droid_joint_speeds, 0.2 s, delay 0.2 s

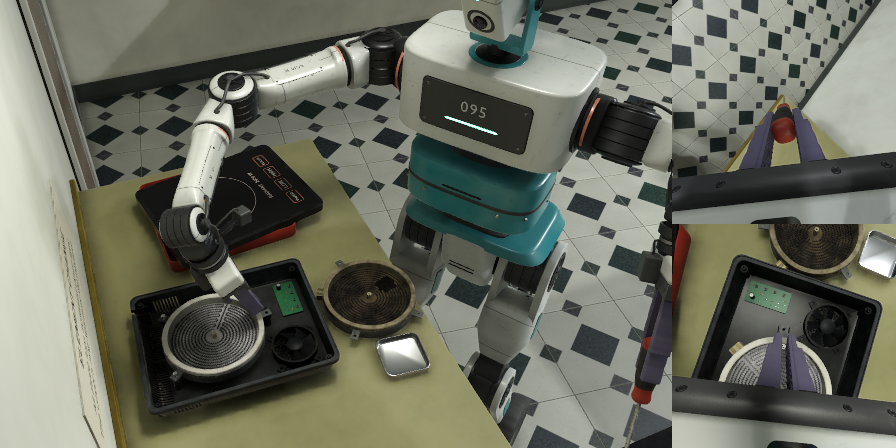R joints 88 34 -98 62 -69 93 -126, 503 -234 88, -33 17 -93, 46 89 0, 7. L joints 122 88 -97 130 -98 93 146, 410 403 272, 45 14 -88, 85 25 47, 27. Torso joints 365. Base. Camera 1101 338 1035, -62 -40 -68, -55 84 0

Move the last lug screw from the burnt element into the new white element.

[0.00, 0.09, 0.00, 0.23, -0.01, -0.05, 0.13, 0.96, 0.00, 0.00, 0.00, 0.00, 0.00, 0.00, 0.00, 1.00, 0.000, 0.000, 0.000, 0.00]
